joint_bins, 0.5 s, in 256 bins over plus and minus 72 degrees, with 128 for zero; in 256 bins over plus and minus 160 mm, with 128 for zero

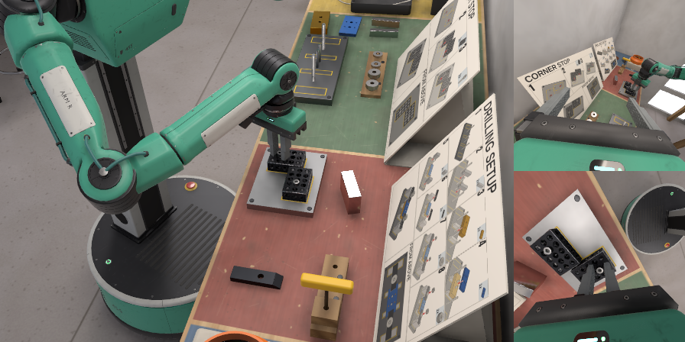R joints 60 23 -69 104 -115 103 165, 524 -46 55, 0 1 -100, -100 3 0, 19. L joints 5 46 42 121 -78 85 -24, 468 434 331, 66 -68 -33, -71 -70 2, 110. Torso joints 688. Base. Camera 1074 -785 886, -46 55 -69, 80 59 -7

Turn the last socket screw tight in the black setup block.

137 131 117 128 135 119 38 43 128 128 128 128 128 128 128 255 128 128 128 128
